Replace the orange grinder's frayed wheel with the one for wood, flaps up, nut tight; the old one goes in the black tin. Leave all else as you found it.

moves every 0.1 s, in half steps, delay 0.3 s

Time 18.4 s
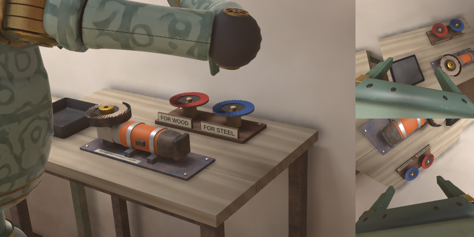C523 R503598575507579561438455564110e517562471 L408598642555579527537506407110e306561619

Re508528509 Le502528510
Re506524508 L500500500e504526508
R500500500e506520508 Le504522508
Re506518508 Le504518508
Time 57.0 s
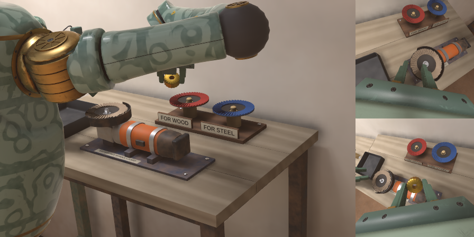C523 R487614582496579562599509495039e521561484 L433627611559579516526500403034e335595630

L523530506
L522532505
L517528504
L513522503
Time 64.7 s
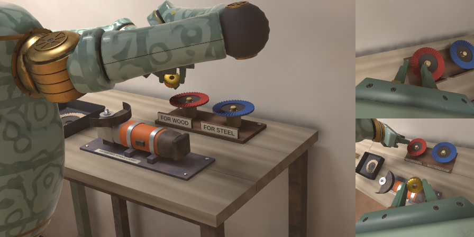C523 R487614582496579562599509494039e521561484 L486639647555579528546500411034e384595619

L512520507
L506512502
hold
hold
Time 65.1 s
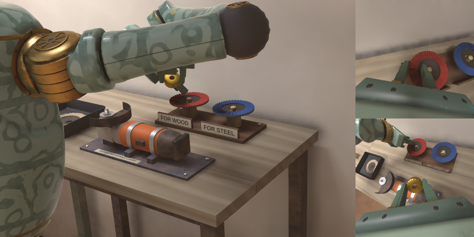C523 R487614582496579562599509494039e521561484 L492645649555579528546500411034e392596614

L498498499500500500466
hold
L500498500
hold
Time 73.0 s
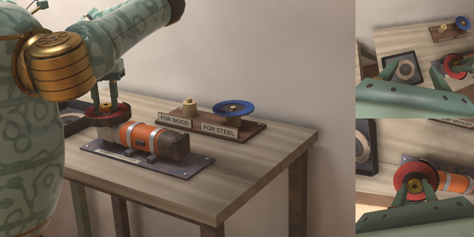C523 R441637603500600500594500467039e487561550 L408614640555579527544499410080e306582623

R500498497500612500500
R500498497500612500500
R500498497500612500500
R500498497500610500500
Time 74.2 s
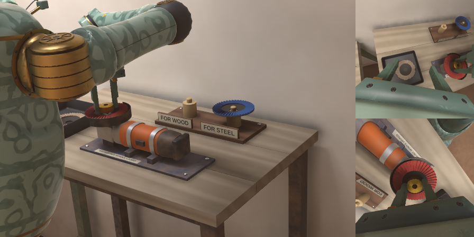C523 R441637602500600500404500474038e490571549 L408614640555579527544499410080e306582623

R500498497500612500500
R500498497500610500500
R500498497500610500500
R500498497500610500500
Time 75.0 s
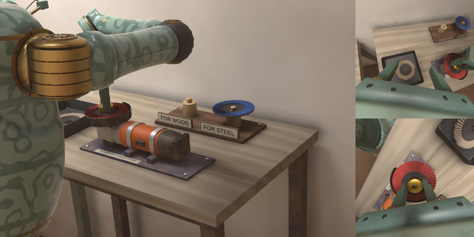C523 R441637602500600500486500599038e490581549 L408614640555579527544499410080e306582623

R500498497500610500500
R500498497500602503500
R500498497500564503500
R500498497500522500500
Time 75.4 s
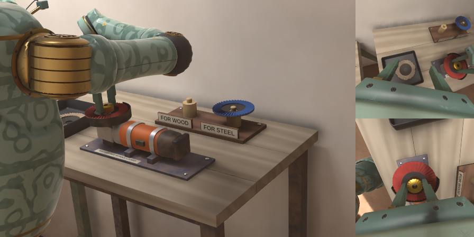C523 R441637602501600500565499576038e489588548 L408614640555579527544499410080e306582623

hold
hold
R500498497500500500510
hold
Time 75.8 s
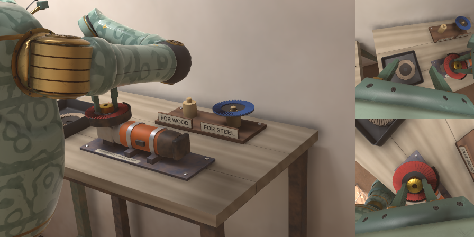C523 R441637602500600500589500545038e488592548 L408614640555579527544499410080e306582623

hold
hold
R500498500500472500516
R500496500500424500500
R500496500500394500500
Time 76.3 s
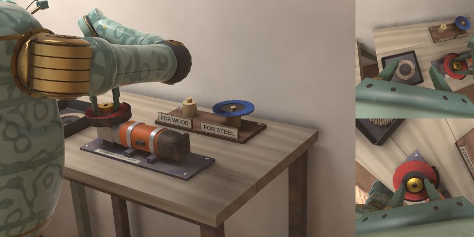C523 R441637602500600500589500545048e488592547 L408614640555579527544499410080e306582623

R500496500500384500500
R498498499500382500500
R500498500500384500500
R501498498500384500500
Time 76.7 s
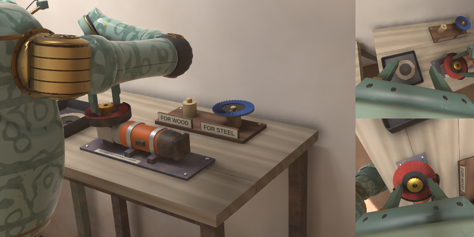C523 R441637602500600500557500582064e489588548 L408614640555579527544499410080e306582623

R500498497500384500500
R498500499500384500500e502478501
R500500500500382500500
R500498500500382500500
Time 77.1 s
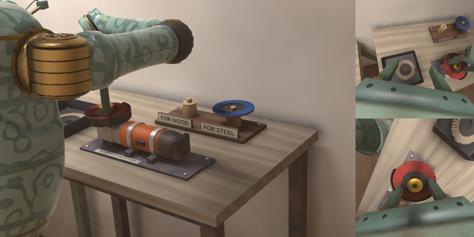C523 R441637602500600500472500596064e490580549 L408614640555579527544499410080e306582623

R500498500500384500500
R498498499502384501500
R498498499502384501500
R501498498500382500500
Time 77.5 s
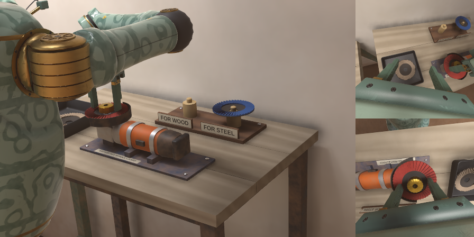C523 R441637602500600500404500527064e490573549 L408614640555579527544499410080e306582623

R501498498500382500500
R498498499500384500500e496486502
R498500499500384500500
R500500500500382500500
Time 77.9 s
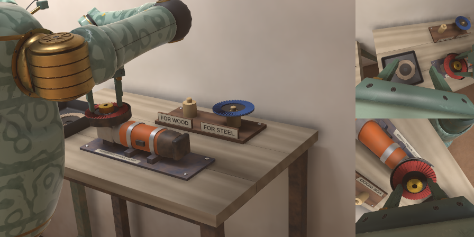C523 R441637602500600500413500451064e489569550 L408614640555579527544499410080e306582623

R500498500500382500500
R498498499500384500500
R501498498500384500500
R501500498500410500460
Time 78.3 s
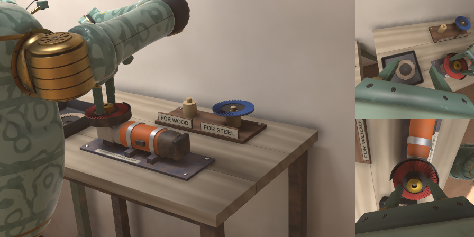C523 R441637602500600500484500401064e489565550 L408614640555579527544499410080e306582623

R500500500500456500460
R498498499500488500460
R500498497500500500490
R500498497498528499490
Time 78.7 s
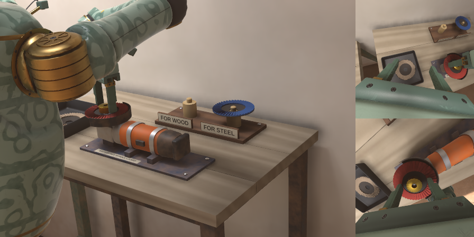C523 R441637602500600500561500421055e488562550 L408614640555579527544499410080e306582623

R500498497498576499490
R500498497500608500500e506520499
R500498497500618500500
R500498497500618500500
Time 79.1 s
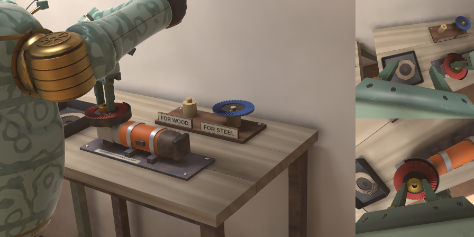C523 R441637602500600500559500419039e487562550 L408614640555579527544499410080e306582623

R500498497500618500500
R500498497500618500500
R500498497500618500500
R500498497500618500500
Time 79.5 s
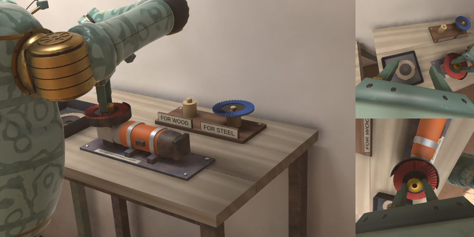C523 R441637603500600500477500403039e489566550 L408614640555579527544499410080e306582623

R500498497500618500500
R500498497500618500500
R500498497500618500500e505530497
R500498497500616500500
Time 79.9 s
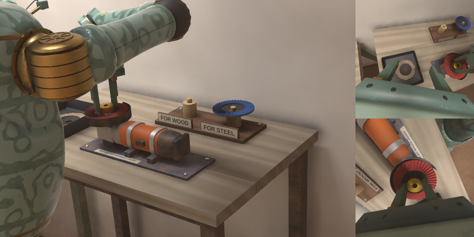C523 R441637603500600500410500457039e489569550 L408614640555579527544499410080e306582623

R500498497500616500500
R500498497500618500500
R500498497500618500500
R500498497500618500500
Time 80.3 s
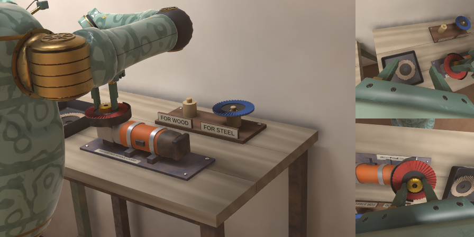C523 R441637603500600500410500544039e490575549 L408614640555579527544499410080e306582623

R500498497500618500500
R500498497500618500500
R500498497500618500500e495536496
R500498497500616500500
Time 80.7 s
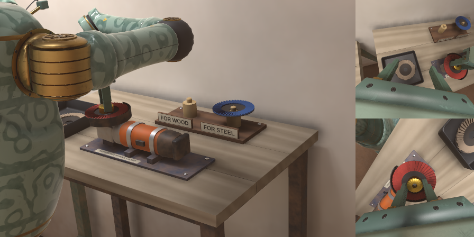C523 R441637602500600500479500598039e490581549 L408614640555579527544499410080e306582623

R500498497500616500500
R500498497500590500500
R500498497500544500500
hold
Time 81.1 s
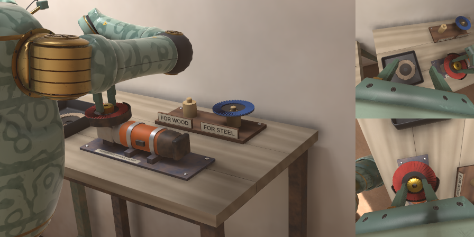C523 R441637602500600500563500578039e489588548 L408614640555579527544499410080e306582623

hold
R500498497500498500510
R500498497500498500509
R500498500500490500515
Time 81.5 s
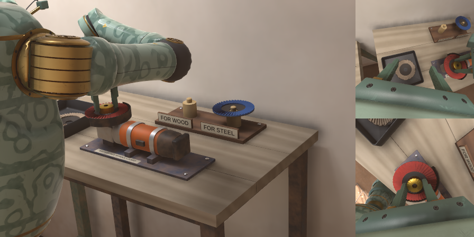C523 R441637602500600500589500545039e488591548 L408614640555579527544499410080e306582623

R500498500500450500500
R498498499500406500500
R498498499502386501500
R500498500502382501500
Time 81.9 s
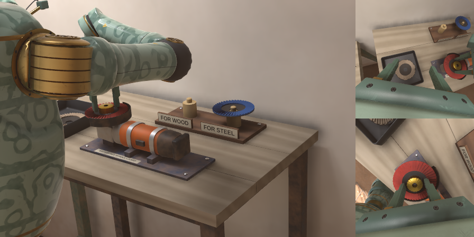C523 R441637602500600500588500548060e488591548 L408614640555579527544500410080e306582623

R501498498500382500500
R501498498500384500500
R500498500500384500500
R498500499500382500500e497478503
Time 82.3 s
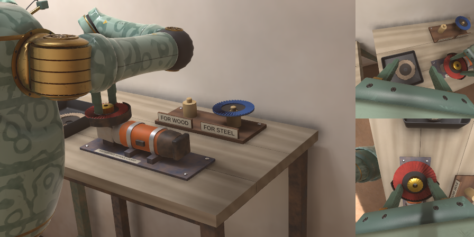C523 R441637602500600500527500596064e490584548 L408614640555579527544499410080e306582623

R498500499500382500500
R500498500500384500500
R500498500502384501500
R500498500502384501500
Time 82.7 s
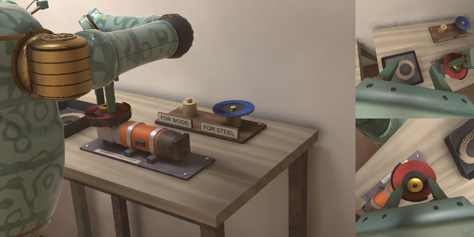C523 R441637602500600500441500581064e490578549 L408614640555579527544499410080e306582623

R501498498500382500500
R500498497500382500500
R498498499500384500500
R500500500500384500500e495484503
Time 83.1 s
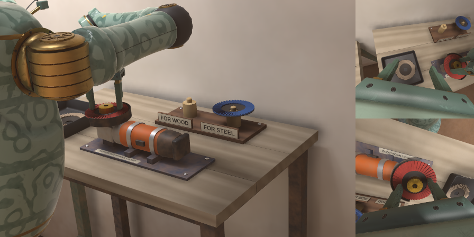C523 R441637602500600500400500505064e490572549 L408614640555579527544499410080e306581623

R500500500500382500500
R498498499500382500500
R498498499500384500500
R501500498500384500500
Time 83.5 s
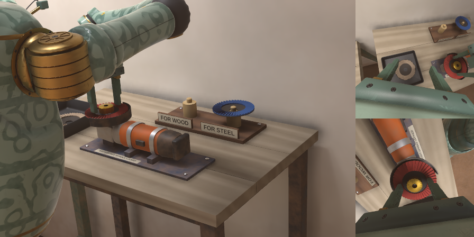C523 R441637602500600500434500425064e489567550 L408614640555579527544499410080e306582623

R500498500500382500500
R500498500499390502460
R500498500499432502460
R498500499500478500460
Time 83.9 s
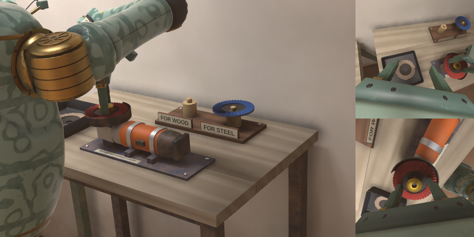C523 R441637602500600500518500402064e488563550 L408614640555579527544499410080e306582623

R500500497500498500462
R500500497500508500500
R500500497500550500500e507516498
R500500497500596500500
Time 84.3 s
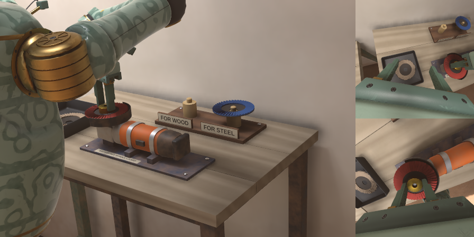C523 R441637603500600500565500424038e487561550 L408614640555579527544499410080e306582623

R500500497500616500500
R500500497500618500500
R500500497500618500500
R500500497500618500500
